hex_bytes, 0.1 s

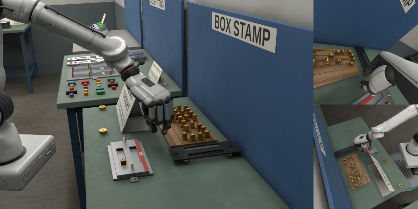R -12 489 1071, 4 100 -2, 83 -4 -56, 5, tips 21 47 177, 23 86 178, 9 61 105, -14 57 94, -30 55 85. Base. Camera 563, -1 35 94, 100 4 0

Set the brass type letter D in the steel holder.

9427FC7FC7F47E499EF69800800800800800800800800800800800800800800800800800800
